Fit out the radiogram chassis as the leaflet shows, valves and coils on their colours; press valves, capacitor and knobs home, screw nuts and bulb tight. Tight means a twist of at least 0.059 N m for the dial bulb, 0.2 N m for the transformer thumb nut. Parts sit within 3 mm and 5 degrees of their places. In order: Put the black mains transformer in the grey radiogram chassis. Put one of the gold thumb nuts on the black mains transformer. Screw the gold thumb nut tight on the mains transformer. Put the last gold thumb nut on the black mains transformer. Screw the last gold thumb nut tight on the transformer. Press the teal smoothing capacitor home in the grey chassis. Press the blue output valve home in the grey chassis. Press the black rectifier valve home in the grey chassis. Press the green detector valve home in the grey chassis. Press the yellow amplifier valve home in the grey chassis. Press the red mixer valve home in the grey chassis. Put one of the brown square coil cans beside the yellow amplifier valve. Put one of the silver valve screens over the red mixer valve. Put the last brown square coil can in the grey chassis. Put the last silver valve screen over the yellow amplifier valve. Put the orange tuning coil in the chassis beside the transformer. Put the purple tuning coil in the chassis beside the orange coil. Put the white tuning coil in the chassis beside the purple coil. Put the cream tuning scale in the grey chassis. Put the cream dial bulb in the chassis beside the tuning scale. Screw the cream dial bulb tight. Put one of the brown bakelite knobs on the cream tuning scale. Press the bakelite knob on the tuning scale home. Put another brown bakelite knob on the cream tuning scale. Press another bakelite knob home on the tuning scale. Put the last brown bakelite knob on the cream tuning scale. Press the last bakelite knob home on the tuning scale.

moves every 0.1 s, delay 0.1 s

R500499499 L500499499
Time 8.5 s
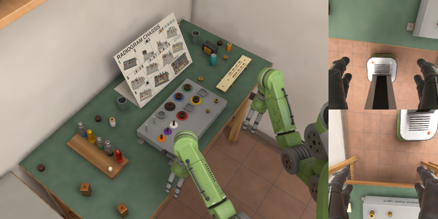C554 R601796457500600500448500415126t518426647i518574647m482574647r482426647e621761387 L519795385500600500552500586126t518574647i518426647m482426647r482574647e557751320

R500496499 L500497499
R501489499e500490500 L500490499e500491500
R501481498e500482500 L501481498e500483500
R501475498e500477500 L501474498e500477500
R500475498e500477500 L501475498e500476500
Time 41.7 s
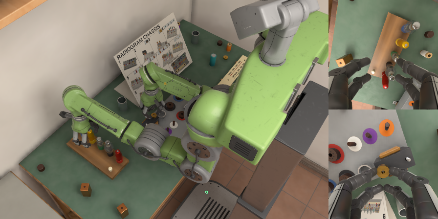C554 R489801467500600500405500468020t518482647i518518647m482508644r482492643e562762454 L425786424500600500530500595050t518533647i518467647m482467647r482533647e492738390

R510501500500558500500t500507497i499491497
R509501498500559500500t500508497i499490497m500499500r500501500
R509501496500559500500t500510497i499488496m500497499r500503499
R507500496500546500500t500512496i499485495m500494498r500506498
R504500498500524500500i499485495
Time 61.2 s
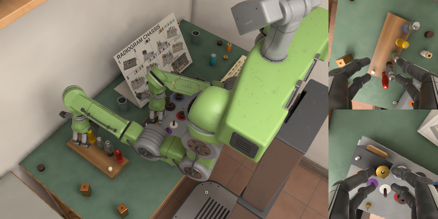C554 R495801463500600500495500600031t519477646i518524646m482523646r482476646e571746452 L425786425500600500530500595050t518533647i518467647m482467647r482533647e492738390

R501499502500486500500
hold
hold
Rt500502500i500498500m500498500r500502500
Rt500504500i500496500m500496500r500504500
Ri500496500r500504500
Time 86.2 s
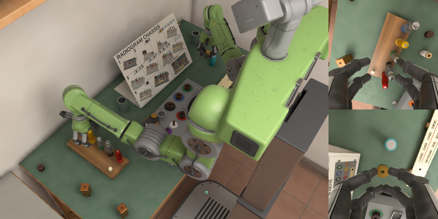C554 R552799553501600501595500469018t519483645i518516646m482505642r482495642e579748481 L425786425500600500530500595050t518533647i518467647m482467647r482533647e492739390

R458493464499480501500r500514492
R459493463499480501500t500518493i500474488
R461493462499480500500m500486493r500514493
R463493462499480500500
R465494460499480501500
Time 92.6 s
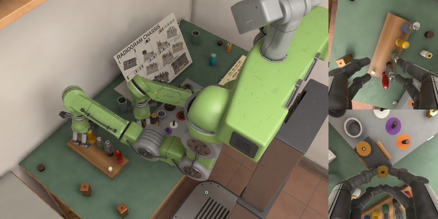C554 R477801451500600500509500400018t518482646i518517646m482506642r482494642e553757450 L424786424500600500530499595050t518533647i518467647m482467647r482533647e492739390

R505500509500556500500
R506500508500556500500
R508500507500556500500
R509500506500553500500
R507500503500534500500
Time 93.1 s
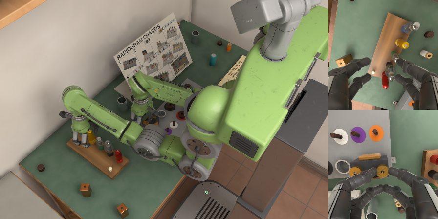C554 R479801455500600500422500438018t518483646i518517646m482506642r482494642e554760451 L424786425500600500530499595050t518533647i518467647m482467647r482533647e492739390

R504500501500514500500
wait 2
R502501500t500511496i500483493m500492496r500508496
Rt500504499i500494498m500497499r500503499
Rt500499500i500501500m500501500r500499500
R502500499500495500500t500499500i500501500m500501500r500499500
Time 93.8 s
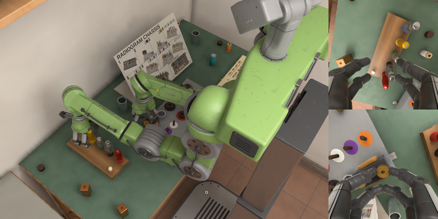C554 R480801456500600500410500456020t518482646i518518646m482506643r482494643e554761451 L425786424500600500530500595050t518533647i518467647m482467647r482533647e492739390

R499500498500477500500t500498500i500501500m500502500r500498500
R496499496500457500500t500497500i500501500m500502500r500498500
R495499494500445501500t500496500i500503500m500504500r500496500
R497499492500443501500t500498500r500497500
R499499492500442501500m500505501r500495501
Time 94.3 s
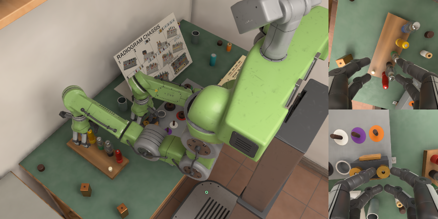C554 R478801454500600500451500413028t518478646i518522646m482510643r482490643e553758451 L424786425500600500530500595050t518533647i518467647m482467647r482533647e492739390

R500499492500443500500m500509502r500491502
R501499491500443500500t500499500m500510503r500490503
R503499491500443501500m500508502
R505499492500443501500m500505502r500495502
R507499494500443500500t500499501m500503501
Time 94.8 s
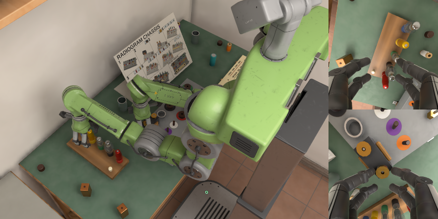C554 R478801449500600500548500412030t518477646i518523646m482521646r482479646e554756449 L424786424500600500530500595050t518533647i518467647m482467647r482533647e492739390

R508500495500443500500
R509500496500443500500r500499500
R510499497500443501500
R510499499500443501500
R510499501500443500500
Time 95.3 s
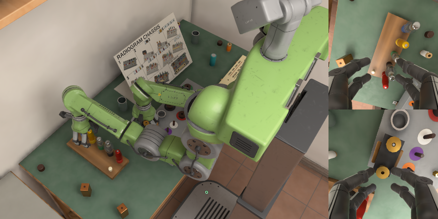C554 R482801447500600500600500494031t518476647i518523646m482523646r482477646e558754449 L425786424500600500530499595050t518533647i518467647m482467647r482533647e492739390

R509500503500443500500
R509500504500443500500
R508500505500442500500
R507499507500442500500
R505499507500446500500
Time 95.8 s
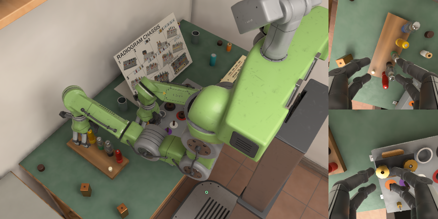C554 R486801449500600500558500581031t518476647i518523646m482523646r482477646e562750449 L425786425500600500530500595050t518533647i518467647m482467647r482533647e492739390

R504499505500466500500
R502499502500486500500
hold
Re501495500
hold
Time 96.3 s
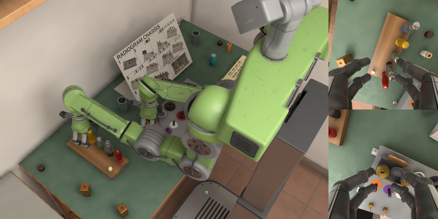C554 R487801451500600500520500598031t518476647i518523646m482523646r482477646e563749450 L425786425500600500530500595050t518533647i518467647m482467647r482533647e492739390

hold
Rt500504499i500498500m500498500r500502500
Rt500506499i500496500m500495500r500504500
Rt500505500i500496500r500504500
Rt500504500i500496500m500495500r500504500
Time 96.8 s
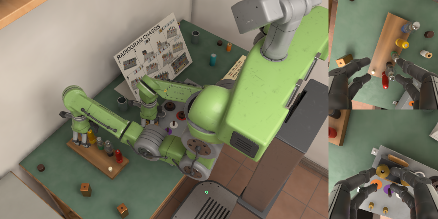C554 R487801451500600500521500598023t518481646i518520646m482519646r482480646e563748450 L425786425500600500530500595050t518533647i518467647m482467647r482533647e492739390

Rt500499500i500496500m500496500r500504500
Rt500511496i500484494m500485494r500515494
Rt500522490i500469485m500471485r500529485
Rt500528486i500463479m500468480r500532481
R501499500500504501500t500524488i500468482m500480488r500520489
